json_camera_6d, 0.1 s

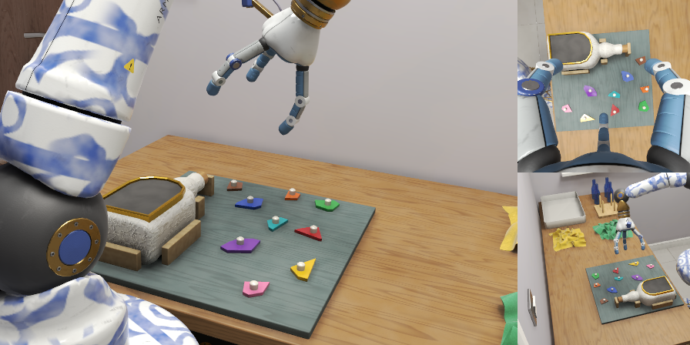R -10 -120 885, -53 68 51, 75 8 66, 127, tips 0 -71 147, 62 36 147, -62 36 147. Base. Camera 456, 5 -93 -36
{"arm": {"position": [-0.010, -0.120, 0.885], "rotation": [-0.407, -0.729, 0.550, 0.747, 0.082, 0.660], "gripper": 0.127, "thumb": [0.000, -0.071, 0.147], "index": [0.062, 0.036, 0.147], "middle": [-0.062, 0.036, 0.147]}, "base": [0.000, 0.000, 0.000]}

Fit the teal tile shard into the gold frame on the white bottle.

{"arm": {"position": [-0.010, -0.116, 0.888], "rotation": [-0.434, -0.716, 0.547, 0.741, 0.061, 0.668], "gripper": 0.111, "thumb": [0.000, -0.065, 0.147], "index": [0.053, 0.031, 0.147], "middle": [-0.053, 0.031, 0.147]}, "base": [0.000, 0.000, 0.000]}
